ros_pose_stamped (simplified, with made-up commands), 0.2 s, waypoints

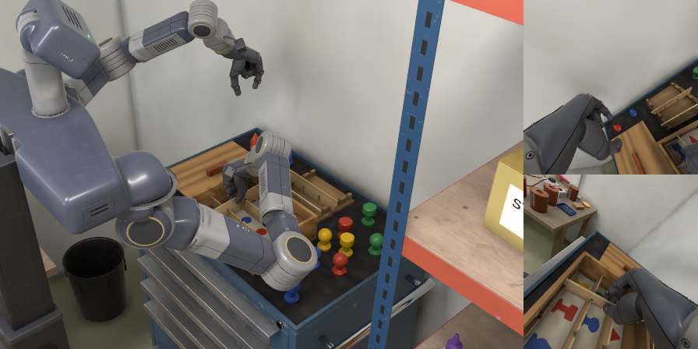R 456 4 67, -2 4 -100, 2 100 4, 0, tips 15 39 124, 24 52 125, 6 54 125, -10 43 56, -22 42 51. L 579 106 297, 0 0 -100, -100 0 0, 24, tips 15 -20 124, 15 -74 125, 6 -43 74, -10 -40 66, -22 -39 60. Base. Camera -350 -1043 1090, 53 62 -58, 76 -65 0
right_pose: {position: {x: 0.4564, y: 0.0038, z: 0.0672}, orientation: {x: -0.011, y: -1.000, z: -0.018, w: 0.008}}
right_gripper: {position: 0.0000}
right_thumb: {thumb_x: 0.0146, thumb_y: 0.0386, thumb_z: 0.1237}
right_index: {index_x: 0.0238, index_y: 0.0520, index_z: 0.1254}
right_middle: {middle_x: 0.0059, middle_y: 0.0535, middle_z: 0.1247}
right_ring: {ring_x: -0.0104, ring_y: 0.0429, ring_z: 0.0557}
right_little: {little_x: -0.0219, little_y: 0.0416, little_z: 0.0506}
left_pose: {position: {x: 0.5793, y: 0.1064, z: 0.2974}, orientation: {x: 0.707, y: -0.707, z: -0.001, w: 0.000}}
left_gripper: {position: 0.0240}
left_thumb: {thumb_x: 0.0147, thumb_y: -0.0198, thumb_z: 0.1241}
left_index: {index_x: 0.0153, index_y: -0.0741, index_z: 0.1251}
left_middle: {middle_x: 0.0064, middle_y: -0.0434, middle_z: 0.0741}
left_ring: {ring_x: -0.0099, ring_y: -0.0402, ring_z: 0.0659}
left_little: {little_x: -0.0216, little_y: -0.0393, little_z: 0.0596}
base: {forward: 0.0000, left: 0.0000, turn_left: 0.000}

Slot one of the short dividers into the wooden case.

right_pose: {position: {x: 0.4562, y: 0.0036, z: 0.0585}, orientation: {x: -0.011, y: -1.000, z: -0.018, w: 0.007}}
right_thumb: {thumb_x: 0.0168, thumb_y: 0.0510, thumb_z: 0.1190}
right_index: {index_x: 0.0217, index_y: 0.0439, index_z: 0.1222}
right_middle: {middle_x: 0.0055, middle_y: 0.0477, middle_z: 0.1219}
right_ring: {ring_x: -0.0106, ring_y: 0.0433, ring_z: 0.0555}
right_little: {little_x: -0.0214, little_y: 0.0416, little_z: 0.0506}
left_pose: {position: {x: 0.5793, y: 0.1064, z: 0.2972}, orientation: {x: 0.707, y: -0.707, z: -0.001, w: 0.000}}
left_gripper: {position: 0.0244}
left_thumb: {thumb_x: 0.0147, thumb_y: -0.0193, thumb_z: 0.1246}
left_index: {index_x: 0.0153, index_y: -0.0743, index_z: 0.1252}
left_middle: {middle_x: 0.0061, middle_y: -0.0435, middle_z: 0.0734}
left_ring: {ring_x: -0.0099, ring_y: -0.0402, ring_z: 0.0660}
left_little: {little_x: -0.0206, little_y: -0.0394, little_z: 0.0596}
base: {forward: -0.0001, left: 0.0001, turn_left: 0.000}
